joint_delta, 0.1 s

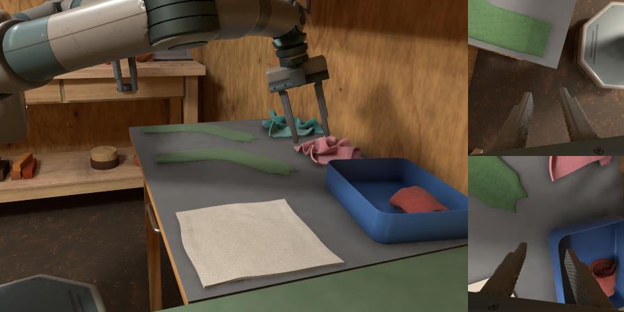R joints 118 55 -117 92 -91 80 -18, 683 -469 930, 24 -18 -95, 75 -59 30, 60. L joints 107 57 -92 130 105 -83 -4, 464 224 925, 4 -17 -99, -98 -22 0, 41. Torso joints 567. Base. Camera 76 -1135 1203, 48 80 -35, 86 -51 3

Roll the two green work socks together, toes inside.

R485446514500536519588500 L486451491485485502483500 B500500500
